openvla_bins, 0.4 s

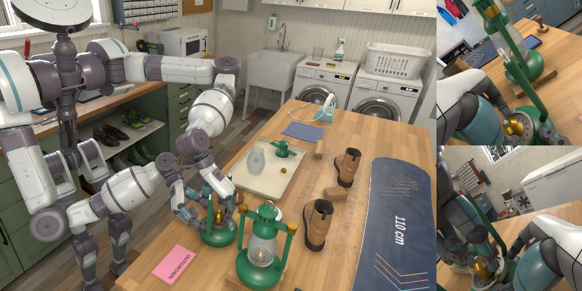R -43 250 994, 80 60 0, -35 46 -82, 32, tips 27 22 153, 25 95 155, 9 54 91. L 2 223 966, -4 86 51, -87 -27 40, 21, tips 22 -30 153, 23 -88 154, 9 -55 84. Base. Camera 772, 4 -86 -50

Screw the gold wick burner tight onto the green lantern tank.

128 128 128 128 128 128 70 128 128 128 128 128 128 128 128 128 128 128 128 128 128 128 0 127 116 126 130 140 126 128 128 129 128 128 128
